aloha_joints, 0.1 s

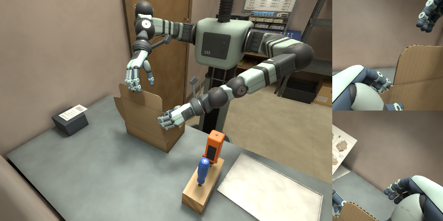R joints 106 22 99 70 64 12 -39, 661 -47 1118, 12 38 -92, 99 1 14, 57, tips 13 5 105, 18 74 106, 4 74 105, -11 75 102. L joints 100 32 62 82 3 -2 -9, 651 14 1002, 2 -85 -53, -100 -2 -1, 21, tips 13 -21 104, 17 -56 105, 3 -54 105, -11 -55 102. Torso joints 724. Base. Camera 1032 289 1391, -66 -45 -61, -55 83 -2
[1.745, 0.551, 1.084, 1.429, 0.059, -0.030, -0.163, 0.26, 0.013, -0.021, 0.104, 0.017, -0.056, 0.105, 0.003, -0.054, 0.105, -0.011, -0.055, 0.102, 1.844, 0.389, 1.736, 1.213, 1.116, 0.208, -0.680, 0.70, 0.013, 0.005, 0.105, 0.018, 0.074, 0.106, 0.004, 0.074, 0.105, -0.011, 0.075, 0.102, 0.724, 0.000, 0.000, 0.000]

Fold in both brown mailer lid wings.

[1.744, 0.552, 1.083, 1.433, 0.058, -0.026, -0.163, 0.17, 0.013, -0.024, 0.104, 0.017, -0.052, 0.105, 0.003, -0.049, 0.105, -0.011, -0.050, 0.102, 1.842, 0.386, 1.734, 1.207, 1.111, 0.208, -0.684, 0.71, 0.013, 0.004, 0.105, 0.018, 0.074, 0.106, 0.004, 0.074, 0.105, -0.011, 0.075, 0.102, 0.724, 0.000, 0.000, 0.000]
